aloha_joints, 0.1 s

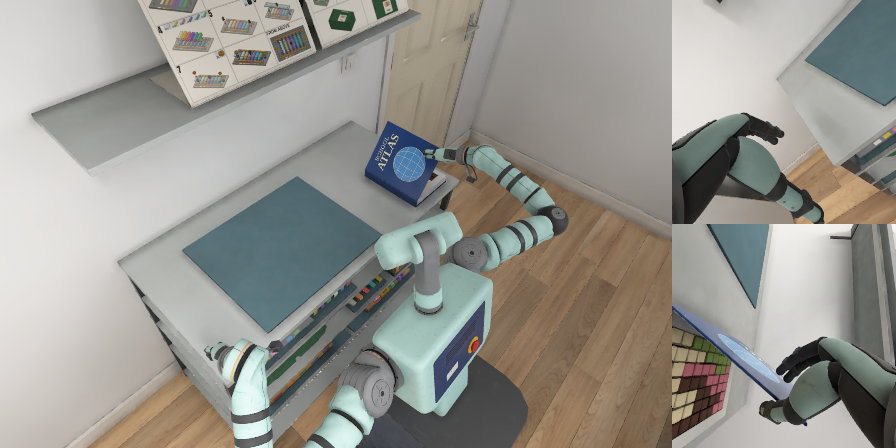R joints 122 142 -101 110 132 -37 -66, 450 -567 181, 66 -40 -64, 68 69 26, 35, tips 12 15 105, 18 63 105, 4 63 105. L joints -28 84 88 128 137 -117 73, 338 419 197, 0 0 -100, -100 -10 0, 81, tips 13 10 103, 18 -89 104, 3 -90 105. Torso joints 136. Base. Camera -95 571 1134, 44 -51 -74, -73 -68 3
[-0.489, 1.463, 1.537, 2.240, 2.392, -2.040, 1.277, 1.00, 0.013, 0.010, 0.103, 0.018, -0.089, 0.104, 0.003, -0.090, 0.105, 2.130, 2.480, -1.759, 1.928, 2.298, -0.648, -1.149, 0.44, 0.012, 0.015, 0.105, 0.018, 0.063, 0.105, 0.004, 0.063, 0.105, 0.136, 0.000, 0.000, 0.000]

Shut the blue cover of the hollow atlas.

[-0.490, 1.465, 1.543, 2.238, 2.397, -2.044, 1.279, 1.00, 0.013, 0.010, 0.103, 0.018, -0.089, 0.104, 0.003, -0.090, 0.105, 2.179, 2.471, -1.870, 1.835, 2.396, -0.603, -1.197, 0.51, 0.012, 0.011, 0.105, 0.018, 0.067, 0.105, 0.004, 0.067, 0.105, 0.135, 0.000, 0.000, 0.000]
